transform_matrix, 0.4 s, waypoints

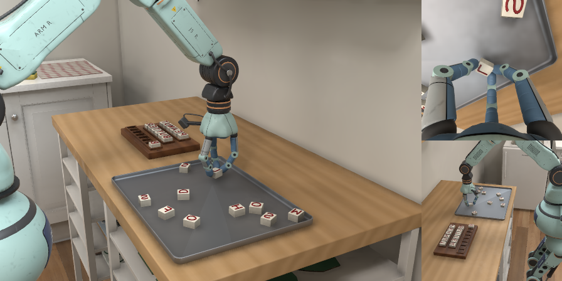R 531 27 913, -1 0 -100, 92 39 -1, 20, tips 0 -35 146, 9 5 147, -8 5 147. Base. Camera 1 -952 1377, 43 84 -33, 89 -46 -1
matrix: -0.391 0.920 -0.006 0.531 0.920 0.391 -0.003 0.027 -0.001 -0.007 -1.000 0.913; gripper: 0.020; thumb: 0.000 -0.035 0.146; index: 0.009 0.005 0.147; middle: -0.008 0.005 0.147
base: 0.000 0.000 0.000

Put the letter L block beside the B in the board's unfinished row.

matrix: -0.391 0.920 -0.006 0.517 0.920 0.391 -0.003 0.081 -0.001 -0.007 -1.000 0.953; gripper: 0.006; thumb: 0.000 -0.029 0.145; index: 0.006 0.001 0.144; middle: -0.006 0.002 0.145
